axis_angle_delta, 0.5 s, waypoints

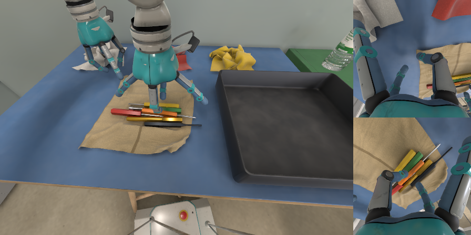R 377 -9 53, -1 0 -100, -96 29 1, 26, tips 0 -20 123, 98 0 106, 0 20 123, -98 0 106. L 565 130 46, -1 -9 -100, 42 -90 8, 28, tips 0 21 123, 96 0 109, 0 -21 123, -96 0 109. Base. Head -9 52. Camera 151 -11 277, 61 -9 -79, -15 -99 0

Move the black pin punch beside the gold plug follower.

right position: -0.1 0.1 0.0; gripper: 12.6; thumb: 0.0 -5.2 0.1; index: -2.6 0.0 1.7; middle: 0.0 5.0 0.1; ring: 2.5 0.0 1.7
left position: 0.0 0.0 0.1; gripper: 2.8; thumb: 0.0 0.0 0.0; index: -0.1 0.0 0.0; middle: 0.0 0.0 0.0; ring: 0.0 0.0 0.0
base: -0.1 0.0 0.0
